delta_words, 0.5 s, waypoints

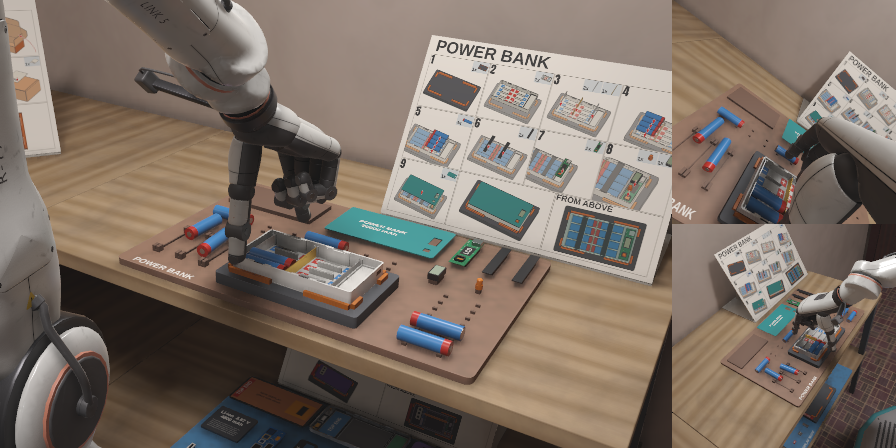R -62 444 925, 0 100 0, 52 0 85, 89, tips 22 -10 176, 22 139 179, 9 62 106, -14 58 93, -31 55 85. Camera 527, 2 43 90, 100 -4 0

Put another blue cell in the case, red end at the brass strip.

R left 13 up 2 away 30 cw 16 close 34t500526500i500479499m500500500r500500500l501500499
